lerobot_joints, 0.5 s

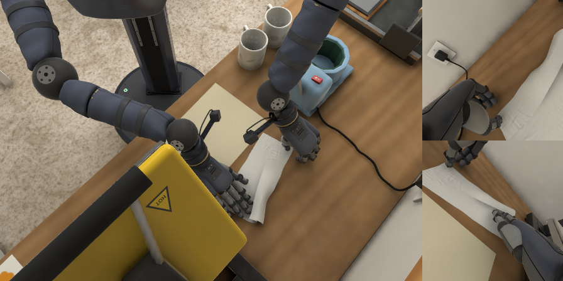R joints 71 -17 -90 51 -130 50 -154, 561 250 -12, 10 -6 -99, 63 77 1, 30, tips 56 104 74, 26 144 97, 4 153 102, -18 145 97, -40 123 85. L joints -49 129 8 112 52 -53 119, 479 459 19, -7 8 -99, -68 -73 -1, 23, tips 16 -28 124, 21 -66 125, 4 -66 125, -12 -67 122, -27 -69 109. Torso joints 689. Camera 760 238 859, -36 0 -93, 2 100 -1
{"right_j1.pos": 70.6, "right_j2.pos": -17.1, "right_j3.pos": -90.2, "right_j4.pos": 51.3, "right_j5.pos": -130.0, "right_j6.pos": 49.9, "right_j7.pos": -154.1, "right_grip.pos": 31, "right_thumb_x.pos": 55.5, "right_thumb_y.pos": 103.6, "right_thumb_z.pos": 74.1, "right_index_x.pos": 26.4, "right_index_y.pos": 143.7, "right_index_z.pos": 96.6, "right_middle_x.pos": 4.0, "right_middle_y.pos": 152.9, "right_middle_z.pos": 101.8, "right_ring_x.pos": -17.5, "right_ring_y.pos": 144.7, "right_ring_z.pos": 97.3, "right_little_x.pos": -39.9, "right_little_y.pos": 122.8, "right_little_z.pos": 85.2, "left_j1.pos": -49.0, "left_j2.pos": 129.4, "left_j3.pos": 8.0, "left_j4.pos": 112.0, "left_j5.pos": 51.6, "left_j6.pos": -52.9, "left_j7.pos": 118.7, "left_grip.pos": 24, "left_thumb_x.pos": 15.7, "left_thumb_y.pos": -27.8, "left_thumb_z.pos": 124.4, "left_index_x.pos": 21.0, "left_index_y.pos": -66.1, "left_index_z.pos": 125.2, "left_middle_x.pos": 4.3, "left_middle_y.pos": -66.3, "left_middle_z.pos": 125.1, "left_ring_x.pos": -12.3, "left_ring_y.pos": -66.7, "left_ring_z.pos": 121.7, "left_little_x.pos": -27.2, "left_little_y.pos": -68.8, "left_little_z.pos": 109.3, "t1.pos": 689.1}

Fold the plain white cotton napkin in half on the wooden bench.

{"right_j1.pos": 70.5, "right_j2.pos": -17.7, "right_j3.pos": -90.1, "right_j4.pos": 49.8, "right_j5.pos": -128.9, "right_j6.pos": 50.4, "right_j7.pos": -155.4, "right_grip.pos": 28, "right_thumb_x.pos": 55.9, "right_thumb_y.pos": 103.6, "right_thumb_z.pos": 74.7, "right_index_x.pos": 26.5, "right_index_y.pos": 143.7, "right_index_z.pos": 96.7, "right_middle_x.pos": 5.3, "right_middle_y.pos": 148.5, "right_middle_z.pos": 107.0, "right_ring_x.pos": -17.4, "right_ring_y.pos": 144.9, "right_ring_z.pos": 97.2, "right_little_x.pos": -40.0, "right_little_y.pos": 122.8, "right_little_z.pos": 85.3, "left_j1.pos": -45.0, "left_j2.pos": 128.5, "left_j3.pos": 6.3, "left_j4.pos": 113.4, "left_j5.pos": 52.8, "left_j6.pos": -53.4, "left_j7.pos": 116.4, "left_grip.pos": 25, "left_thumb_x.pos": 14.8, "left_thumb_y.pos": -27.3, "left_thumb_z.pos": 124.4, "left_index_x.pos": 21.0, "left_index_y.pos": -66.7, "left_index_z.pos": 125.5, "left_middle_x.pos": 4.3, "left_middle_y.pos": -66.4, "left_middle_z.pos": 125.2, "left_ring_x.pos": -12.3, "left_ring_y.pos": -66.8, "left_ring_z.pos": 121.6, "left_little_x.pos": -26.9, "left_little_y.pos": -68.9, "left_little_z.pos": 109.3, "t1.pos": 689.1}
